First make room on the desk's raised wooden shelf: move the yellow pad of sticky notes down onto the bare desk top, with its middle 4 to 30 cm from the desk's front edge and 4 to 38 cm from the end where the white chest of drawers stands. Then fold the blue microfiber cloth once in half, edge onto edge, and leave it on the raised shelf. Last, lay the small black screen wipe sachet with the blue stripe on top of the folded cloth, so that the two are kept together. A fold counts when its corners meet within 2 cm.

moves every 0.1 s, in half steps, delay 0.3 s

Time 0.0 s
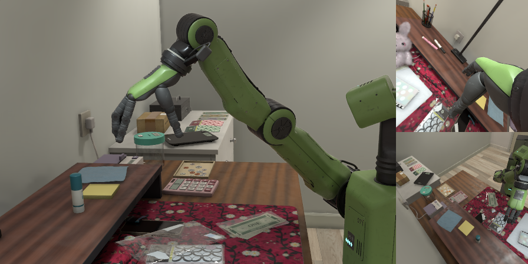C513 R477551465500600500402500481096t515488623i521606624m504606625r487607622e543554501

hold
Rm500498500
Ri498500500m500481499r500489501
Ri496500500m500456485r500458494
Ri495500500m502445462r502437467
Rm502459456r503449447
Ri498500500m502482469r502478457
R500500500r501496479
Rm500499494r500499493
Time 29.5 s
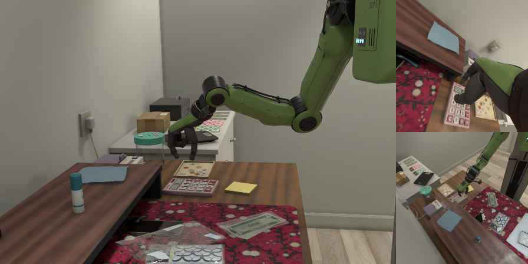C513 R483589561505599512407500536019t515522624i516568625m506544574r490540566e569564566

R414502456498480496500
R425508465498482496500
R437514476498486499500
R446518486499490502500
R461518493500492503500
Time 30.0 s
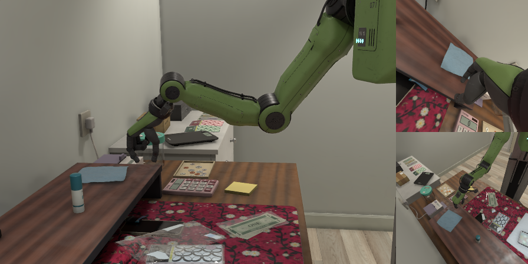C513 R461589550510599511402508519021t515522624i515572625m506544574r490540566e550558552

R474514497502494501500
R486508498
hold
hold
hold
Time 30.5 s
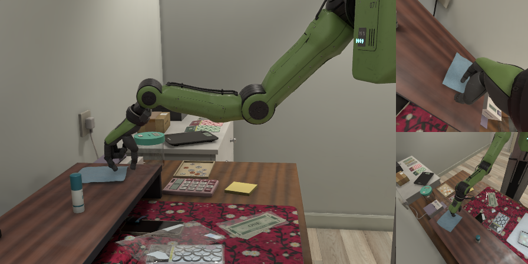C513 R447593546510599512401509509021t515522624i515572625m506544574r490540566e539550546

R503512500
R506522500500502500500
R504522498
R503516497499500502500
R509508489497502500500
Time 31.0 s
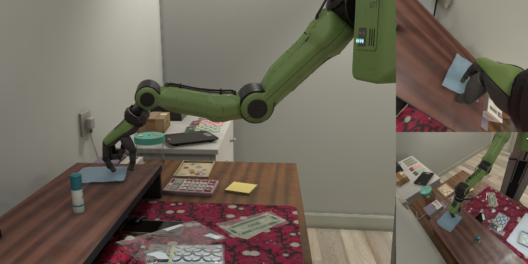C513 R447595546510599512401509509021t515522624i515572625m506544574r490540566e540551546

R521506481494506500500
R532506472490510499500
R538506464487512500500i500499501
R541506461486512501500
R542506460486512501500
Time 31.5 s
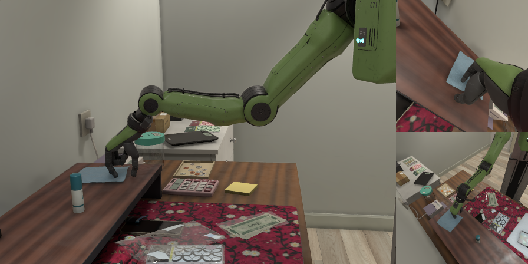C513 R450597543509599508401508512021t515522624i515573625m506544574r490540566e543554545

R543506458486512498500
R542506460486510498500i500497500
R538506464487508500500
R534506469490506499500
R526506475492504501500i501498499
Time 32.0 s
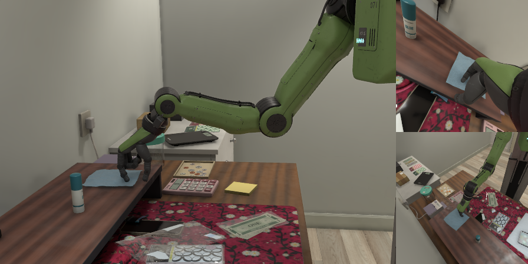C513 R459597534507600496403507521022t515522624i515574626m506544574r490540566e551560543

R520506480493502499500
R512506486
R505504494
hold
hold
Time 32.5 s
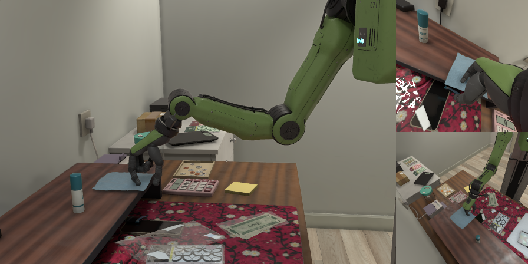C513 R467597526504599486404508526020t515522624i516571625m506544574r490540566e559565541

R504504498i499501500
R507504498
R510504498i499501501
R511504499
hold
hold
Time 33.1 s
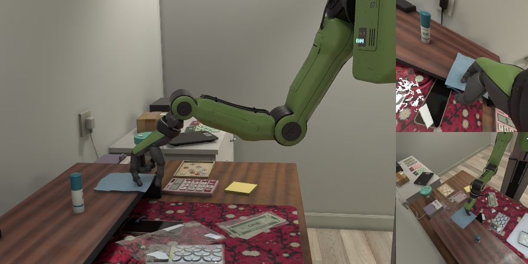C513 R468597525505599486404508525021t515522624i515572625m506544574r490540566e560565541

hold
R502502501500498513500
R503496503499494526500
R505496504501490530500
R503500505505486531500
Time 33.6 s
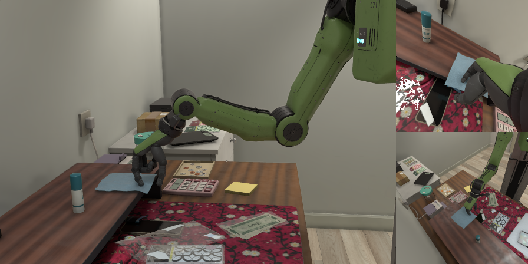C513 R468597525501599486403505525021t515522624i515572626m506544574r490540566e562566542

R502506507507484532500
R502510507508484531500
R502510507510484529500
R502510507510484529500
R502510507510484532500
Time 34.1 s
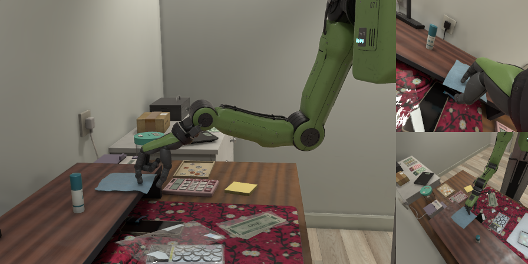C513 R468597527475596489404476512021t515522624i515572626m506544574r490540566e575571547

R502512507510486532500
R501512508511486530500
R501512508511486530500
R501512508511488530500
R498510509510490529500
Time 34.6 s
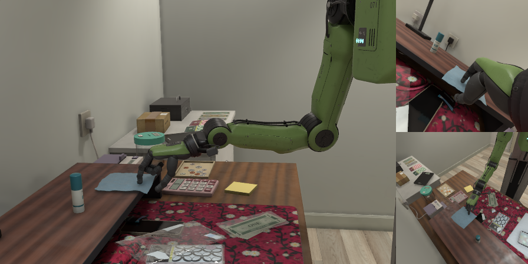C513 R468600529452588492412452497021t515522624i515572626m506544574r490540566e583572550

R486506507508492522500
R479502506504496514500
R485500503502498507500
R494498500500500503500
R500498500
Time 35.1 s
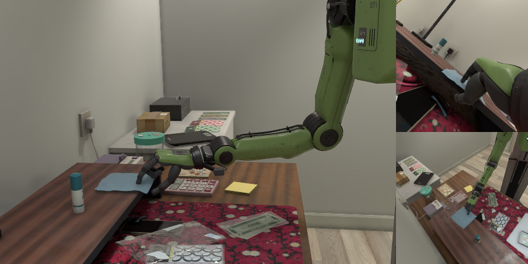C513 R465602531433574495427433484021t515522624i515572626m506544574r490540566e586572553

hold
Rt500504500i501493499
R500498500502502494500t500505500
R501494498506502490500i500493500
R503492500507502488500t500504500i500496500
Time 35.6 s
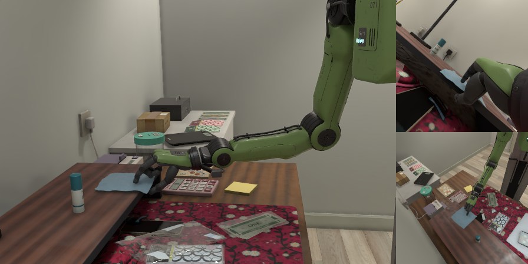C513 R464601532432573495429432483021t515522624i515572626m506544574r490540566e585572553

R506492500506502487500t500504500i500496500
R506492500505502488500t500504500i501494500
R506492500505502488500t499504500i500495500
R506494500505502491500t499504500i500495500
R506494500504502493500t500504500i500495500
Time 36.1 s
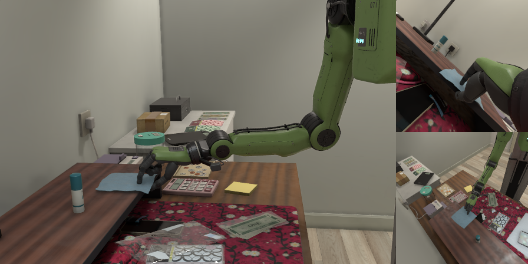C513 R465600532440580500422441481009t515529624i516562625m506544574r490540566e585572553

R504496501502502494500t500504500i500495500
R504496501502500494500t501504500i501494500
R504496501t500504500i501494499
R503498500503500497500t500505500i501494499
Rt500505500i501495498
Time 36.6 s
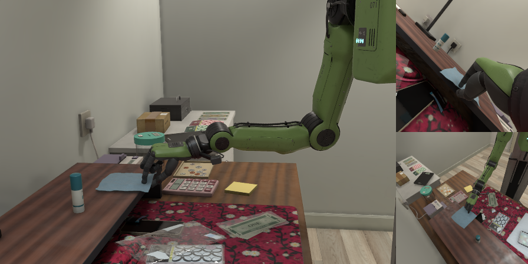C513 R467599532446584503417447481000t515535624i516555626m506544574r490540566e584572553

Rt500505500
Rt500507500
R500498500498502499500t500505499i500499500
R497496500496506489500t500508497i500495499m500500499r500500499
R494494500494510479500t501512495i501490496m500500497r500500497
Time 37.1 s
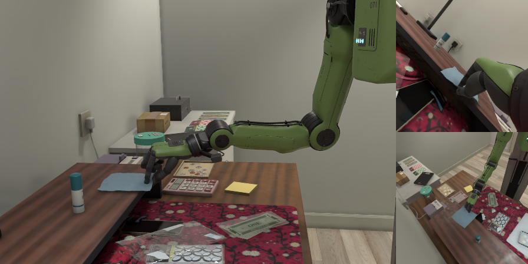C513 R467598532447585504417449480000t515538626i517552625m506544574r490540566e584572552

R493492499492514472500t502515495i503486495
R493492499493516468500m500500497r500500497
R492492501491518467500i502487495m500500497r500500497
R490494502491518467500m500500497
R490494502493518468500m500500497r500500497
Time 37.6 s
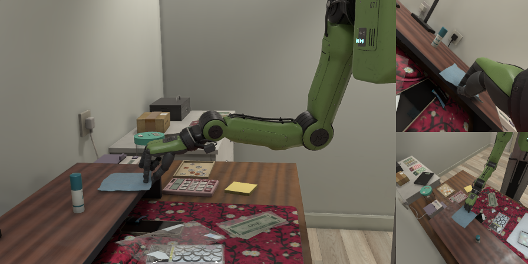C513 R467597532462592504408462490000t515540625i518552626m506544572r490540564e580571551

R490494502492518469500i502486495m500500497r500501497
R490496502492518472500m500500497
R493496502494516476500m500500497r500501497
R496496502497510485500m500500497
Rm500501498r500501498
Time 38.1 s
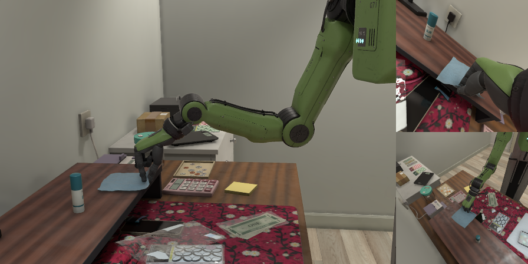C513 R465596532493600500401493510000t514540625i517552626m506544566r490541559e563567546

R500500500m500501498
Rr500501499
R497500500501500498500
R487494502500506487500
R476486503499510476500
R469482503500510469500
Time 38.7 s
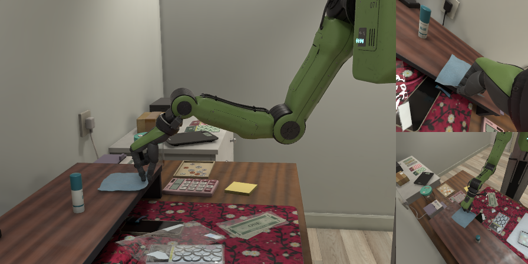C513 R465596533500600498401500515000t515540625i517552626m506545563r490543556e559565545

R466480503500506469500
R468478504501502474500
R468480504501500480500
R466486506500498484500
R466490506501498490500
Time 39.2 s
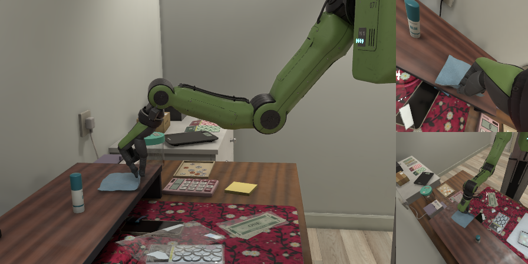C513 R459592533523597498405523521000t515540625i517552626m506545563r490543556e541552541

R466496506500498494500
R465502507500498497500
R466508506500496500500
R468512504500496503500
R471516504500494506500
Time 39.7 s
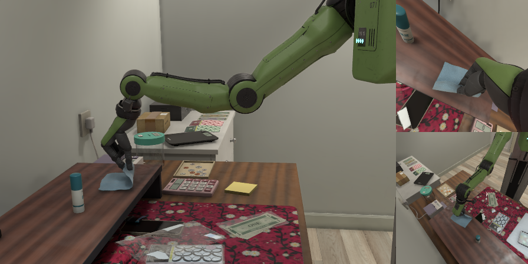C513 R450589535534594498408534520000t514540625i517552626m506545563r490543556e528538538

R473518504501492508500
R476520503501494511500
R480520502500498513500
R489514501
hold
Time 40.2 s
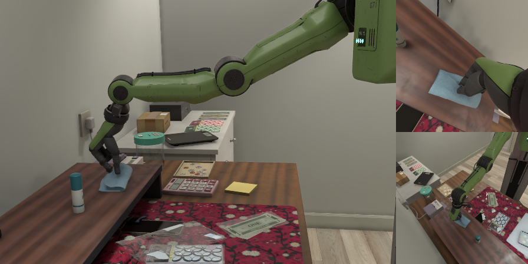C513 R442593536531595500406530515000t514540625i517552626m506545563r490543556e523529537

hold
hold
hold
Rt502512496i502488496m500500501r500500501
Rt501504497i500497498m500499505r500499504
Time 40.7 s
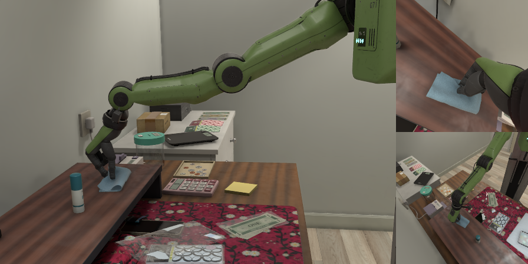C513 R440596536526597500404526514000t514540625i517552626m506545563r490543556e522529537

Rt500494499i498507499m500498508r500497507
Rt500491499i497514500m500500506r500499506
Rt501491500i498514499m500500506r500499506
Rt500495500i499508500m500500502r500500504
Ri500501500m500500502
Rm500500502
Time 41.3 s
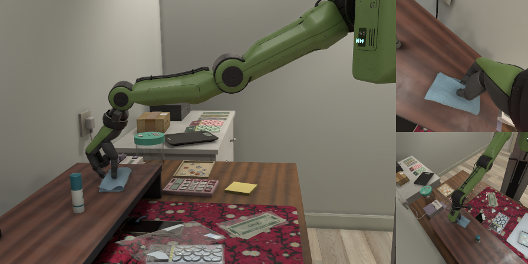C513 R440596536526597500404526514004t515533624i516560625m507544570r490541562e523529537

hold
hold
R496496502500500503500
R487488502501500508500
R485480503501500511500
R489472501501500511500
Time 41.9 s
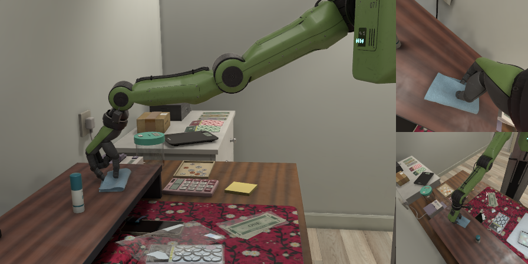C513 R439595536526597500404525514009t515530624i515564625m507543574r490541566e523529537

R493468502501500511500
R494468500501500511500
R497478500
R500490500500500503500
R500498500
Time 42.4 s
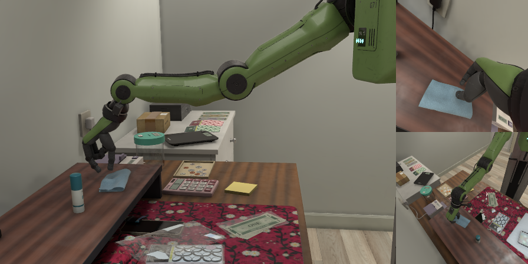C513 R436588537515599501402515514009t515530624i515564625m507543574r490541566e526535539

hold
hold
Rt505502501i500504501m500500501
Rt528514497i499523501m499502517r500499507
Rt546532485i503554492m497526544r499508534
Rt545548468i508567477m495578544r495549553
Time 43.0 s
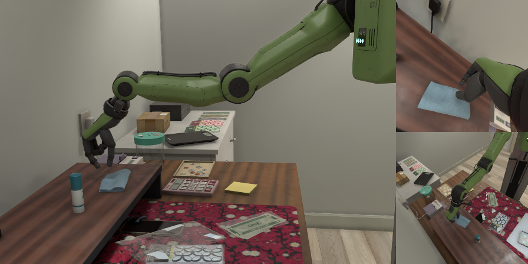C513 R436587537514599501402514514008t515530624i515564625m507543574r490541566e527536539

Rt520555458i510552473m499605508r493594531
Rt496545463i509527479m501581483r494594496
Ri505510490
Rt491508495i502502498m501507494
Rt498496506i502493507m500476516r500495504
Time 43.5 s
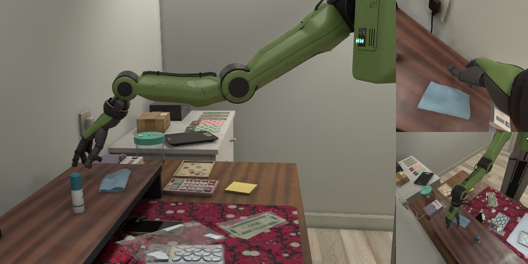C513 R436587537514599501402514514034t570586588i523637604m503633618r484609620e526536539

Rt494489513i502483515m500419517r503446522
Rt486483516i503479517m501394478r506403498
Rt478482513i501477514m501421442r507409455
Rt482486508r503450441
Rt489494502i499490504r501490463
